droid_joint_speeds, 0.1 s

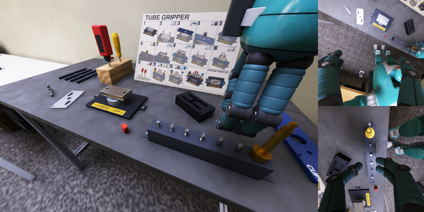R joints 82 54 -69 130 87 -89 -65, 319 -111 121, 0 0 -100, -92 38 0, 31, tips 0 -29 146, 12 19 147, -12 19 147. L joints 122 75 -69 96 -56 115 -33, 368 239 457, 0 0 -100, 0 -100 0, 126, tips 0 75 145, 12 -74 147, -12 -74 147. Torso joints 485. Base. Head 0 38. Camera 195 0 234, 79 0 -61, 0 -100 0

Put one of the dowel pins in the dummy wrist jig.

[0.00, 0.00, 0.00, 0.00, 0.00, 0.00, 0.00, 0.86, 0.000, 0.000, 0.000, 0.000, -0.014, -0.005, 0.000, -0.014, -0.005, 0.00, 0.00, 0.00, 0.00, 0.00, 0.00, 0.00, 0.00, 0.000, 0.000, 0.000, 0.000, 0.000, 0.000, 0.000, 0.000, 0.000, 0.000, 0.000, 0.000, 0.00, 0.00, 0.00]
